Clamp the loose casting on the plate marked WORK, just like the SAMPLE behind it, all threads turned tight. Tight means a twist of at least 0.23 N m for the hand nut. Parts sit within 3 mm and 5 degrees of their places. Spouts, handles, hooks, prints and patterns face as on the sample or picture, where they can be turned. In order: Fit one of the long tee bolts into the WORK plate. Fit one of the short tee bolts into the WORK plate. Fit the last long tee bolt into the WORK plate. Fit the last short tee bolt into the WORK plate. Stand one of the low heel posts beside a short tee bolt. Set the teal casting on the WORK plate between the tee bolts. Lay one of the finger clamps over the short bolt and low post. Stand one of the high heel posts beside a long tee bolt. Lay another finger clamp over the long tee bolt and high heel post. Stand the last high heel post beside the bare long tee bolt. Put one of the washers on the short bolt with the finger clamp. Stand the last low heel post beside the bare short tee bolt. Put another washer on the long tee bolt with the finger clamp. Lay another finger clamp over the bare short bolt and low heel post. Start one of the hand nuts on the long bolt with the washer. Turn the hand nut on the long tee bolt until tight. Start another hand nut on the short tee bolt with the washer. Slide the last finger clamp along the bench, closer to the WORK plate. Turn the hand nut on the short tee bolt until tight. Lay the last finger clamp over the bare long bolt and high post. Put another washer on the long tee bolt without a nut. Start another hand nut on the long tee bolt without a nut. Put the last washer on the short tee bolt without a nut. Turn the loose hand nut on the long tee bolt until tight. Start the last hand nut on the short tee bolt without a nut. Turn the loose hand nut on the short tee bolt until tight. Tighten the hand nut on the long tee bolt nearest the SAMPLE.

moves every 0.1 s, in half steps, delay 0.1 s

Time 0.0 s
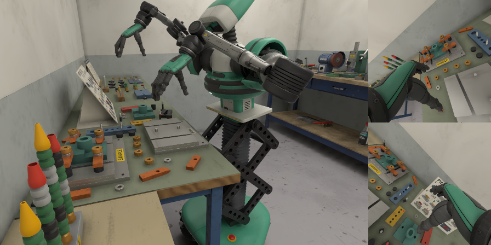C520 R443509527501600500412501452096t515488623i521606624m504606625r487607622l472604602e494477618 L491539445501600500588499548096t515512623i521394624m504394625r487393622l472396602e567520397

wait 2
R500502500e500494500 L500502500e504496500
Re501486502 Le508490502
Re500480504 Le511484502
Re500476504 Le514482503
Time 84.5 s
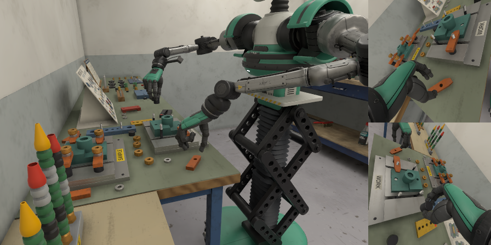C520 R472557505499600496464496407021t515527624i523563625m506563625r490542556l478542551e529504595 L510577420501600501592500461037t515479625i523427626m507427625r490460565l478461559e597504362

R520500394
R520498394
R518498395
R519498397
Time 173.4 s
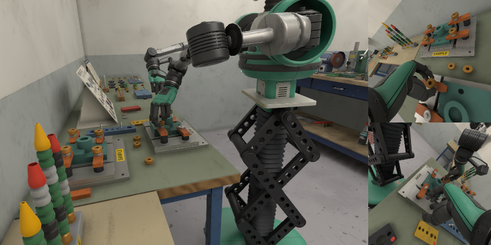C520 R476561521501600499538499408038t515521624i523573626m506573625r490540566l478539560e530495588 L480569456500600500561500580023t515473624i525435626m506435625r490460561l479460555e517498398

L499498498500600500500t500489498l500500498
L500498500499608498500r500499497l500500498
L500498500500610500500t501488497i498507498m500505498r500499497l500499498e550472423
L501500502500610500500t501487497l500499498
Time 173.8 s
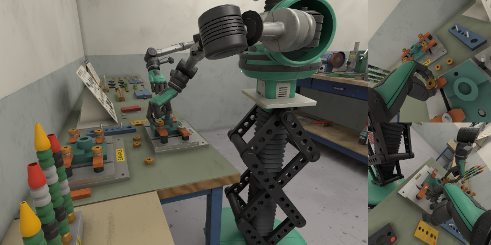C520 R477561521501600499538499408038t515521624i523573626m506573625r490540566l478539560e530495588 L480569456501600499599499514023t515472625i524435626m506435625r490459558l479459553e525491382

L501500502500608500500r500499498e551474439
L501500502500600500500i499508498l500499499
L503500501502592499500r499499499e521458481
L500500500502580499500
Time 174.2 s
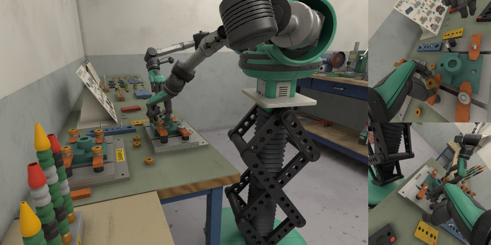C520 R477561521501600499538499408038t515521624i523573626m506573625r490540566l478539560e530495588 L481569457501600498581499442022t516472625i524435626m506435625r490458556l478458551e533484373

L498500501502562499500
L498498501500552500500
L497498499500548500500e498506501
L498500501500550500500e502552489
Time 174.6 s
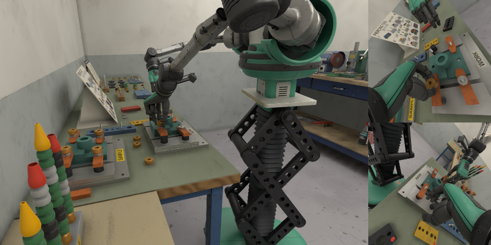C520 R477561521501600499538499408038t515521624i523573626m506573625r490540566l478539560e530495588 L480569457500600499551499414022t516472625i524435626m506435625r490458556l478458551e532479375

L500500500500560500500e505580485
L502500499500570500500e497580499
L502500499502578499500
L503500501500592500500
